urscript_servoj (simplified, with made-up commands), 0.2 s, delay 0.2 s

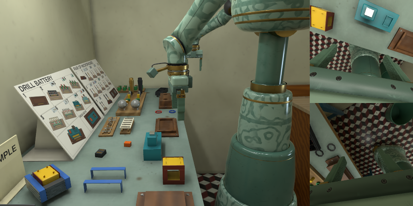R joints -13 33 30 54 61 -77 82, 149 -616 986, 0 1 -100, -96 29 1, 75. L joints 47 13 -107 53 79 -55 71, 377 129 961, 0 0 -100, 0 -100 0, 110. Torso joints 709. Base. Camera 490 821 1198, -5 -96 -29, -100 7 -3
right: servoj([-0.2191, 0.5735, 0.5153, 0.9394, 1.0614, -1.3443, 1.4364])
right: rq_move(81)
left: servoj([0.8283, 0.2222, -1.8635, 0.9199, 1.3864, -0.9571, 1.2403])
left: rq_move(0)
set_torso([0.709])
set_base([0.000, 0.000, 0.0000])

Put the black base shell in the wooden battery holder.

right: servoj([-0.1616, 0.5405, 0.5220, 0.8292, 0.9889, -1.2506, 1.5837])
